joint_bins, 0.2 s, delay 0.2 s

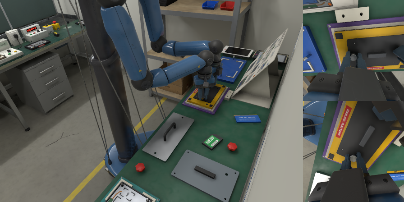R joints -36 4 95 0 -99 -72, 391 11 847, 0 0 -100, 95 31 0, 20. L joints -13 1 99 0 -100 -23, 435 136 848, 0 0 -100, -58 -82 0, 20. Torso joints 750. Base. Camera 400 -912 1537, -24 75 -61, 97 24 -9

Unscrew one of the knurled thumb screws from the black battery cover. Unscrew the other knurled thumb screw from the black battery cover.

128 128 128 128 128 61 84 128 128 128 128 128 193 85 128 128 128 128
